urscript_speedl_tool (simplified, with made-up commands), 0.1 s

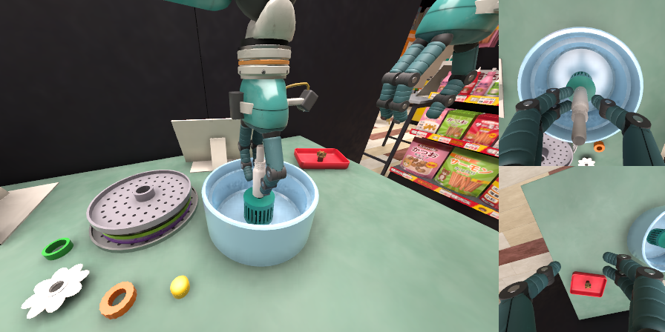R 268 56 276, 0 100 0, -98 0 -19, 62, tips 0 -40 146, 12 39 147, -12 39 147. L 17 155 227, 1 100 0, 33 0 -94, 27, tips 0 23 145, 12 -21 146, -12 -21 146. Base. Head -11 30. Camera 251, 0 50 87, 100 0 0

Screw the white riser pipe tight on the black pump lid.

right: speedl(in_tool([0.000, 0.000, 0.000, 0.00, 0.00, 0.00]), a=5)
right: rq_move(128)
right: set_thumb([0.000, 0.000, 0.000])
right: set_index([0.000, 0.000, 0.000])
right: set_middle([0.000, 0.000, 0.000])
left: speedl(in_tool([0.011, 0.005, 0.000, 0.01, -0.01, -2.08]), a=5)
left: rq_move(201)
left: set_thumb([0.000, 0.000, 0.000])
left: set_index([0.000, 0.000, 0.000])
left: set_middle([0.000, 0.000, 0.000])
set_base([0.000, 0.000, 0.00])
set_head([0.00, 0.00])
